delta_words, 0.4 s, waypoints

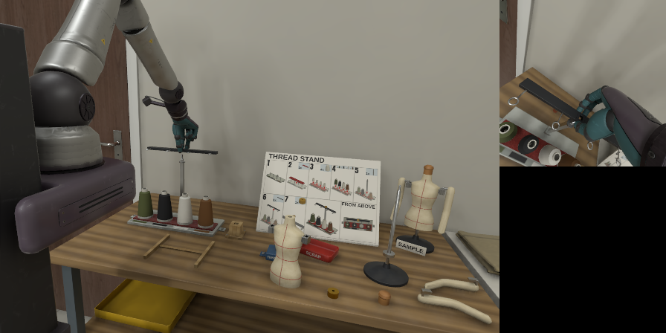R -238 232 1157, 0 100 0, 21 0 98, 15, tips 15 32 124, 23 62 125, 6 62 125, -10 42 56, -22 42 51. Base. Camera 507, 1 24 97, 100 -5 0

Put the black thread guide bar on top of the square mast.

R right 1 down 21 near 2 tipaway 1 tipleft 1 close 14t502521492i499489496m499489495r499500501l500500500 B500500500
